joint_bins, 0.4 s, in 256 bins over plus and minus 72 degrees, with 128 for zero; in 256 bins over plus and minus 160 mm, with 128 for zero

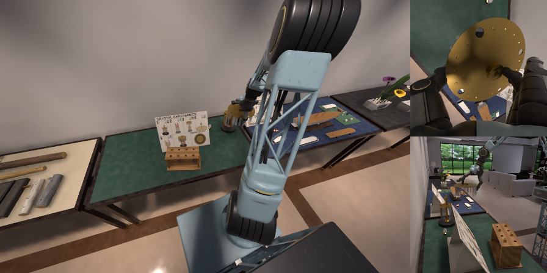R joints 36 23 3 113 9 22 -19, 644 -371 344, 36 -15 -92, 85 -36 39, 107, tips 0 -67 176, 30 108 170, 0 64 179, -30 98 175. Torso joints 664. Base. Head -22 48. Camera 13 174 964, 62 -25 -74, -38 -93 0

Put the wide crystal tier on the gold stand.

109 138 114 106 121 139 155 154 128 128 128 128 128 128 128 128 128 128 128 128 128 128 128 128 128 128
